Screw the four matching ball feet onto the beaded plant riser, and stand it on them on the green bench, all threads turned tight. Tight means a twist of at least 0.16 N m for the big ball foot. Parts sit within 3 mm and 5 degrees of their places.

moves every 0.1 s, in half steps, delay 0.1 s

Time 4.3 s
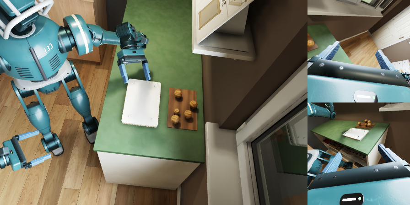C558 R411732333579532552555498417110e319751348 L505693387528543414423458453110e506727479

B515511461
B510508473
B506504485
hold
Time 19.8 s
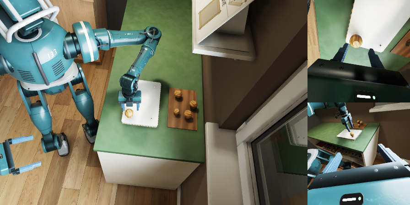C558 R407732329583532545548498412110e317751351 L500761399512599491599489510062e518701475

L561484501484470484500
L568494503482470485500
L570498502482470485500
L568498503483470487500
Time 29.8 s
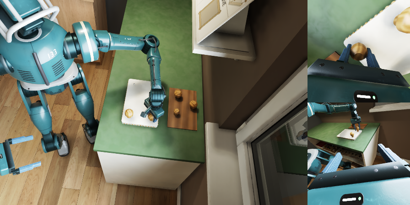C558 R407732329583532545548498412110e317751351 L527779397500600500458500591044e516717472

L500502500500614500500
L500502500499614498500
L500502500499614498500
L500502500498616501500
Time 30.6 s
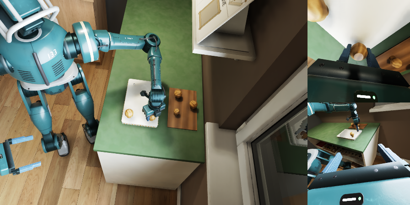C558 R407732329583532545548498412110e317751351 L527779397500600500594500533044e517714471

L500502500500614500500
L500502500500614500500
L500502500500612500500
L500502500500606500518
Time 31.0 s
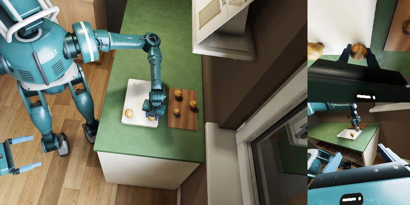C558 R407732329583532545548498412110e317751351 L527779397500600500588500452044e517713471

L500502500500570500500
hold
hold
hold
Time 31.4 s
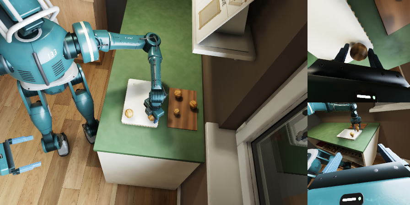C558 R407732329583532545548498412110e317751351 L527779397500600501562501421062e517713471

hold
L500500500500496500500
L500500500500472500500
L500500500500446500500
L500500500500434500500
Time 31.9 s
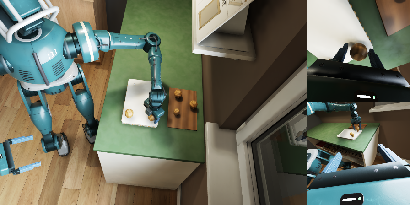C558 R407732329583532545548498412110e317751351 L527779397500600500572500430062e517713471

L500496500500436500500
L500470500499458498500
L501444502497478497500
L504434501493482492500
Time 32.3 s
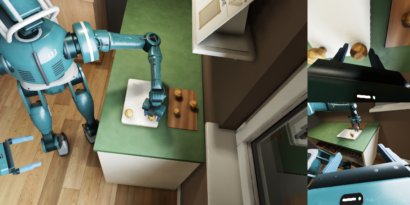C558 R407732329583532545548498412110e317751351 L527775397501600500592499462062e518710472

L508442499491476486500
L520452502488472483500
L530458509488470483500
L541470516487468485500
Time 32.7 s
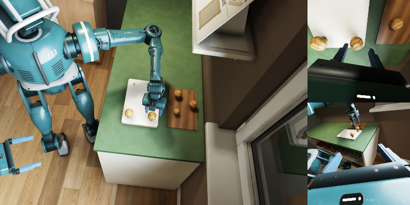C558 R407732329583532545548498412110e317751351 L530763398512599493597487480062e517697476

L548484518488466489500
L554492518488466489500
L555498520489466491500
L553500521489466491500
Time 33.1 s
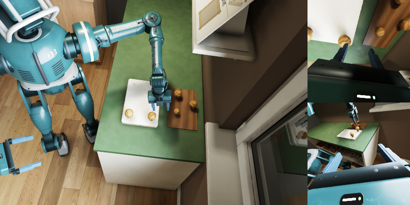C558 R407732329583532545548498412110e317751351 L540760402523597489597477505062e515685479

L553500521489464493500
L553500521490464495500
L553500521489464497500
L552500523490464501500
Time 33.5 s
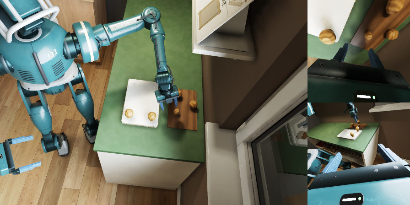C558 R407732329583532545548498412110e317751351 L552760406530595488591475532062e514682480

L552500523490464503500
L551500521490464503500
L550500519493464504500
L551500521494464508500
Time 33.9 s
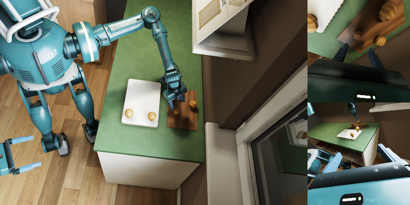C558 R407732329583532545548498412110e317751351 L563760411531594490580480557062e515683480

L551500521495464510500
L549500522495466510500
L549500522495466510500
L549500522495466512500
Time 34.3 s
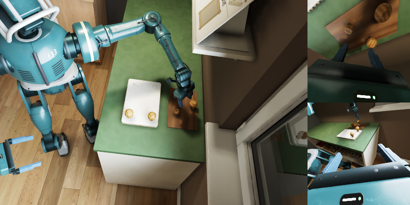C558 R407732329583532545548498412110e317751351 L573760415526596493563488576062e516691478

L549500522497466516500
L548506524499468517500
L545514523502468518500
L535530518502468518500
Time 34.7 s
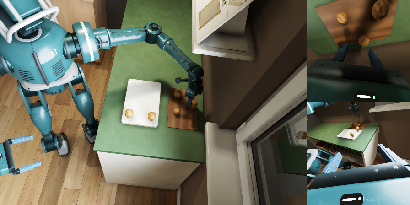C558 R407732329583532545548498412110e317751351 L583761420515599496543497590062e519708470

L523540512502470518500
L511546507503476516500
L504544501504482511500
L503526501502490506500
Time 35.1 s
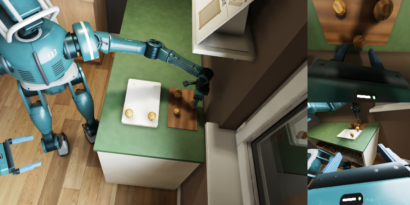C558 R407732329583532545548498412110e317751351 L587770422502600499525500597062e520716457

L501508502
hold
hold
L499518498
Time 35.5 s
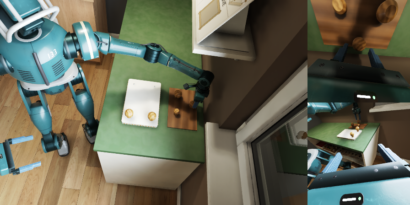C558 R407732329583532545548498412110e317751351 L587772423500600500522500597062e520717457

L497536499
L496544499
L498540501
L501532502
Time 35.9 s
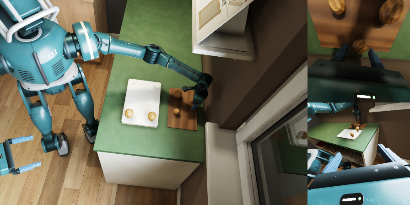C558 R407732329583532545548498412110e317751351 L586779422500600500522500597062e519719456

L500526500
L500516500
hold
hold
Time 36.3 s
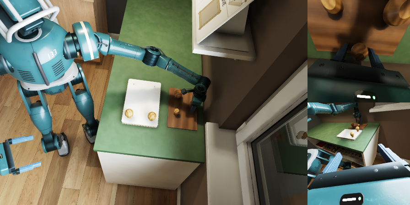C558 R407732329583532545548498412110e317751351 L586783423500600500522500597062e518721455

L500498500500500500471
hold
hold
L500500500
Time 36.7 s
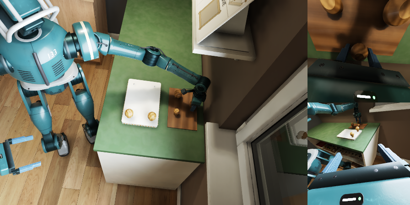C558 R407732329583532545548498412110e317751351 L586783423500600500522500597045e518721455

hold
hold
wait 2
L500470500500498500500
L502440499499494496500
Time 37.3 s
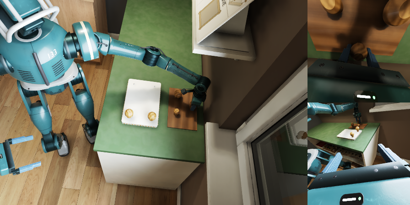C558 R407732329583532545548498412110e317751351 L586781422500600500522500598044e519720456

L503428501498484488500
L501436502496476482500
L492442507493470479500
L483448512491468480500e493408582
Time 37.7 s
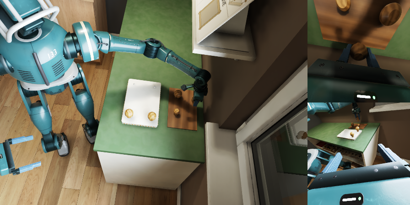C558 R407732329583532545548498412110e317751351 L586767423513599498506501600044e518712468

L468464512491472484500e491356568
L459482516492472488500e483338539
L452494526491468490500
L449498531489466493500
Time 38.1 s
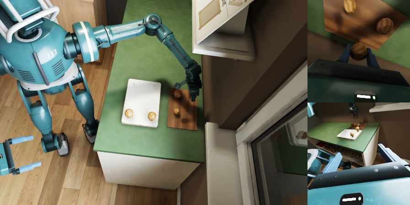C558 R407732329583532545548498412110e317752351 L579762427525597497485507599044e515682478

L448500534489464493500
L445500533490462495500
L447500530491462497500
L447498530489462499500
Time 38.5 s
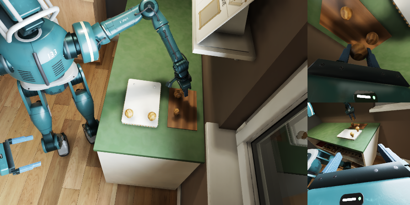C558 R407732329583532545548498412110e317752351 L568762433530595497460516590044e509667480

L447500530490462501500
L447500530491462505500
L444500529492464507500
L442500529493464511500
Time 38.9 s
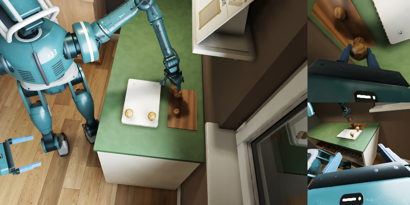C558 R407732329583532545548498412110e317752351 L556762439529596498437521575044e503658482

L442500529494464513500
L444500529494464515500
L442500529495466516500
L440500530495466518500
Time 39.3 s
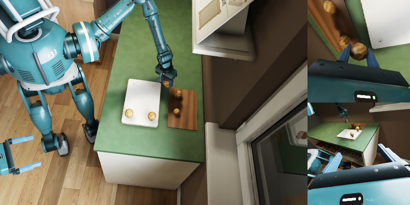C558 R407732329583532545548498412110e317752351 L544762446520598500418517555044e498653484

L442508527496468520500
L444516527497468524500
L456528521499474521500
L472538511499480517500
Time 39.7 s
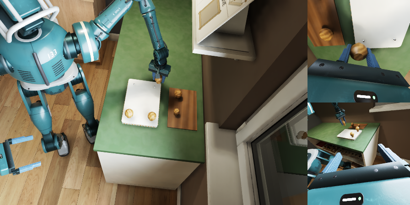C558 R407732329583532545548498412110e317752351 L533765451504600500406504535044e496653486

L487534504499488511500
hold
L499502503
hold
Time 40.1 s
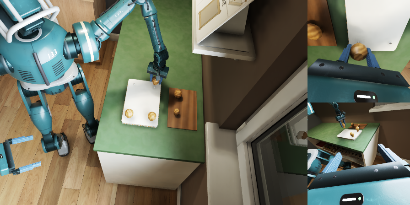C558 R407732329583532545548498412110e317752351 L531770452500600500404500529044e499656486

L500500500
L502510499
L503524501
L501532504
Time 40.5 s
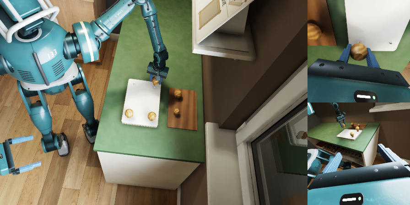C558 R407732329583532545548498412110e317752351 L531772452500600500405500530044e500657485

L501530502
L500518500
hold
hold
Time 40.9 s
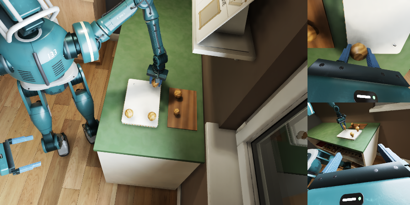C558 R407732329583532545548498412110e317752351 L531776453500600500405500530044e502660485

L500500500
L500504500
L500508500
L502508499
L502508499
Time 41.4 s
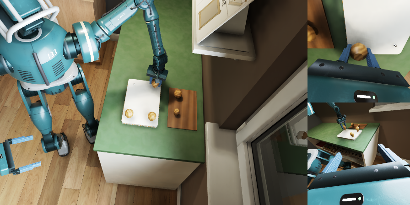C558 R407732329583532545548498412110e317752351 L531778452500600500405500530044e503660484

L500506500
hold
hold
L500504500
L500506500500508500500
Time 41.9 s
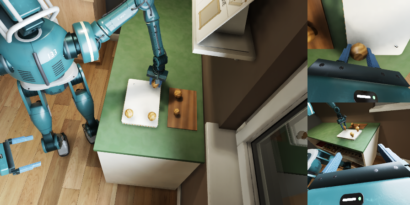C558 R407732329583532545548498412110e317752351 L531778452500600500405500530044e504661484

L500506500500546500500
L500506500500588500500
L500506500500610500500
L500506500500616500500
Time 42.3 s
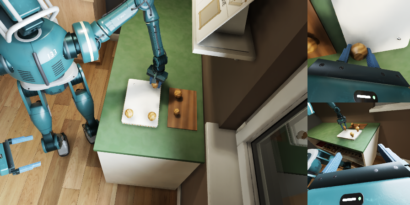C558 R407732329583532545548498412110e317752351 L531779452500600500425500566044e503663486

L500504500498616501500
L500504500498616501500
L500504500497616499500
L500504500497614499500
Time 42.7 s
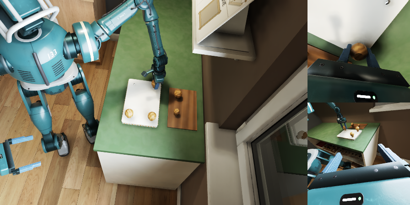C558 R407732329583532545548498412110e317752351 L531779452500600501498499600044e503665489

L500504500498616501500
L500504500498616501500
L500504500496618501500
L500504500496616501500
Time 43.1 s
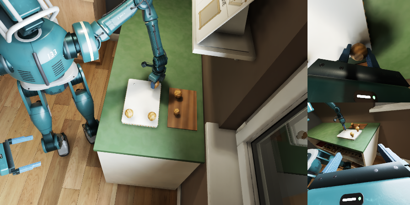C558 R407732329583532545548498412110e317752351 L531779453500600501573499569044e502667491

L499504498496616501500
L499504498499614503500
L499504498499616503500
L500504500499618503500
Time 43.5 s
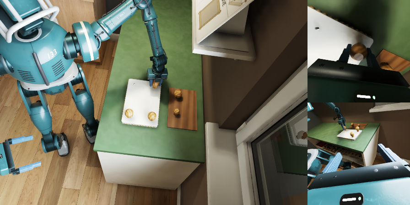C558 R407732329583532545548498412110e317752351 L531779453501600500600499493044e501668493

L500504500499616503500
L500504500498608501518
L500504500500570500500
hold
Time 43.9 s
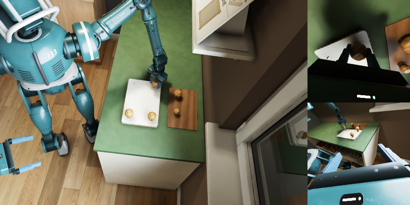C558 R407732329583532545548498412110e317752351 L531779453500600500565499424053e501670494

hold
L499500498501494502500
L500500500501464502500
L500496500500436500500
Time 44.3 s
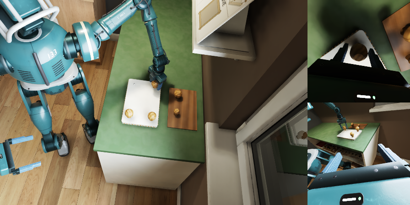C558 R407732329583532545548498412110e317752351 L531779452500600500565500424062e501670494

L500470500500448500500
L500446500500472500500
L502446499500476500500
L506460498500468500500
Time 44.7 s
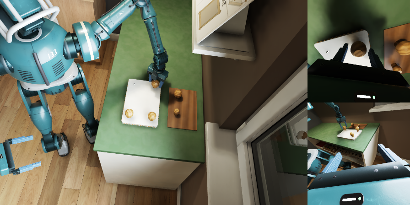C558 R407732329583532545548498412110e317751351 L531772452500600500586500449062e497665496

L513468496500462500500
L519472494500460500500
L525480492500460500500
L530486488500460500500
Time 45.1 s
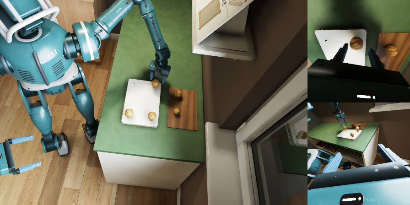C558 R407732329583532545548498412110e317752351 L534765451500600500597500475062e496663496

L532492488502460499500
L532496488500460500500
L534500487500460500500
L534502487500462500500
